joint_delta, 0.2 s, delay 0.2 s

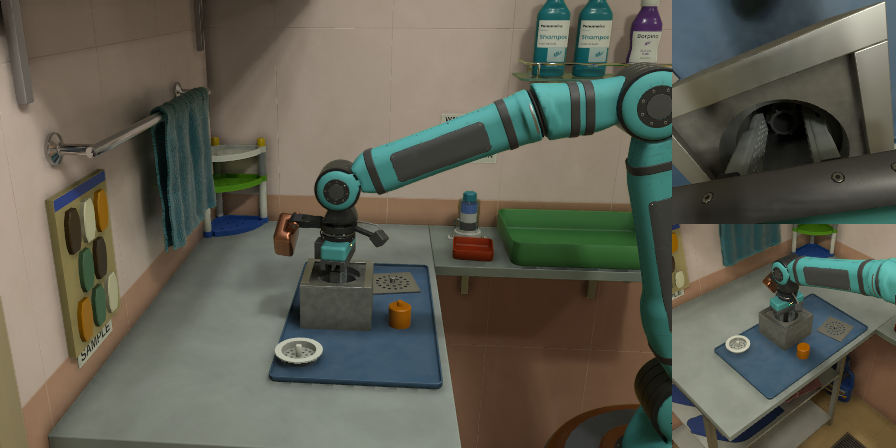R joints 2 10 102 0 67 5, 735 -22 46, 0 0 -100, 13 99 0, 36. Camera 642 1144 607, 8 -94 -33, -100 -8 0

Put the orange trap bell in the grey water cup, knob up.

R500498492500510500500
